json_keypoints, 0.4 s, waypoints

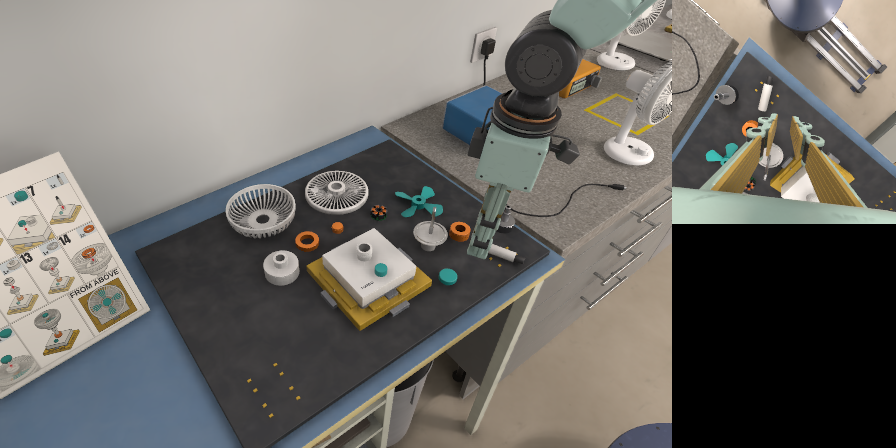R 315 -575 88, 3 -4 -100, 85 53 1, 28. Camera 850 -235 689, -40 -60 -69, -82 57 -2
{"arm": {"points": [311.6, -571.1, 207.9, 295.0, -588.2, 87.9, 335.3, -562.8, 88.2]}}

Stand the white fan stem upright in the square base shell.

{"arm": {"points": [245.3, -547.6, 194.2, 226.4, -563.1, 74.3, 269.8, -543.7, 74.4]}}
